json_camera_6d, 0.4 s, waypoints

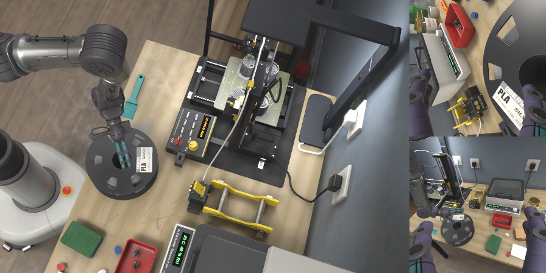R -474 68 721, 90 11 41, 5 94 -35, 83, tips 0 -50 96, 8 49 97, -8 49 97. L -210 60 1107, 20 93 31, -28 -25 93, 83, tips 0 50 96, 8 -49 97, -8 -49 97. Camera 1198, 7 -37 -93
{"right": {"position": [-0.474, 0.068, 0.721], "rotation": [0.424, -0.338, -0.840, 0.052, 0.935, -0.350], "gripper": 0.083, "thumb": [0.000, -0.050, 0.096], "index": [0.008, 0.049, 0.097], "middle": [-0.008, 0.049, 0.097]}, "left": {"position": [-0.210, 0.060, 1.107], "rotation": [-0.940, 0.268, -0.212, -0.280, -0.250, 0.927], "gripper": 0.083, "thumb": [0.000, 0.050, 0.096], "index": [0.008, -0.049, 0.097], "middle": [-0.008, -0.049, 0.097]}}

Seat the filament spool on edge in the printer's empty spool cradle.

{"right": {"position": [-0.474, 0.067, 0.721], "rotation": [0.424, -0.338, -0.840, 0.052, 0.935, -0.350], "gripper": 0.083, "thumb": [0.000, -0.050, 0.096], "index": [0.008, 0.049, 0.097], "middle": [-0.008, 0.049, 0.097]}, "left": {"position": [-0.222, 0.068, 1.114], "rotation": [-0.954, 0.248, -0.168, -0.239, -0.294, 0.925], "gripper": 0.083, "thumb": [0.000, 0.050, 0.096], "index": [0.008, -0.049, 0.097], "middle": [-0.008, -0.049, 0.097]}}
